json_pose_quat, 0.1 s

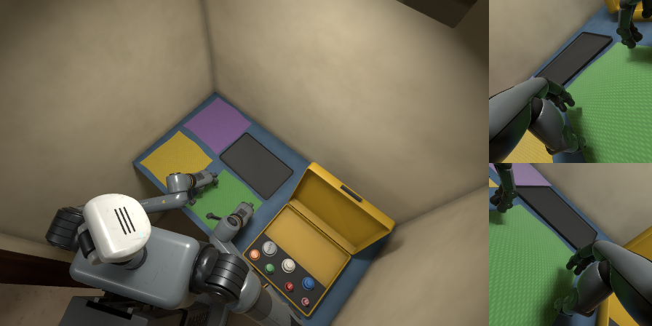R 332 -182 48, 0 0 -100, 93 -36 0, 55, tips 17 11 124, 27 82 125, 6 82 125, -13 40 67. L 420 -1 50, 0 0 -100, -82 57 0, 55, tips 17 -11 123, 27 -82 125, 6 -83 124, -13 -41 66. Camera 33 -280 1261, 41 11 -91, 26 -96 0
{"right": {"position": [0.332, -0.182, 0.048], "rotation": [0.001, -0.823, -0.567, -0.001], "gripper": 0.055, "thumb": [0.017, 0.011, 0.124], "index": [0.027, 0.082, 0.125], "middle": [0.006, 0.082, 0.125], "ring": [-0.013, 0.040, 0.067]}, "left": {"position": [0.420, -0.001, 0.050], "rotation": [0.000, 0.462, -0.887, 0.002], "gripper": 0.055, "thumb": [0.017, -0.011, 0.123], "index": [0.027, -0.082, 0.125], "middle": [0.006, -0.083, 0.124], "ring": [-0.013, -0.041, 0.066]}}

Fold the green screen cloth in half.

{"right": {"position": [0.332, -0.183, 0.045], "rotation": [0.001, -0.826, -0.564, -0.001], "ring": [-0.013, 0.041, 0.067]}, "left": {"position": [0.420, -0.001, 0.047], "ring": [-0.013, -0.040, 0.066]}}
